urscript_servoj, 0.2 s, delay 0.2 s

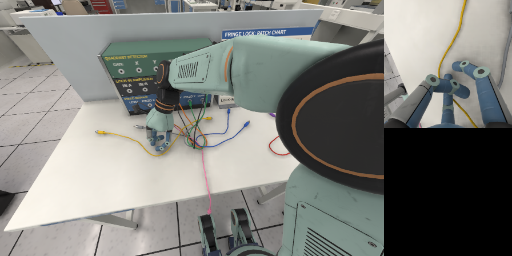R joints -27 9 93 23 71 72, 376 299 879, -28 39 -88, 52 -71 -48, 26, tips 0 29 108, 15 9 147, -14 9 147. Torso joints 36. Base. Head -9 49. Camera 96 198 1276, 65 -10 -75, -15 -99 0
servoj([-0.4701, 0.1594, 1.6234, 0.4063, 1.2471, 1.2533])
rq_move(208)
set_thumb([0.000, 0.029, 0.108])
set_index([0.015, 0.009, 0.147])
set_middle([-0.014, 0.009, 0.147])
set_torso([0.036])
set_base([0.000, 0.000, 0.0000])
set_head([-0.1501, 0.8514])

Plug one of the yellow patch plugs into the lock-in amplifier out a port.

servoj([-0.5450, 0.1499, 1.6529, 0.4022, 1.1957, 1.3240])
rq_move(200)
set_thumb([0.000, 0.029, 0.109])
set_index([0.017, 0.011, 0.148])
set_middle([-0.016, 0.012, 0.149])
set_base([0.000, 0.000, 0.0001])
set_head([-0.1529, 0.8509])
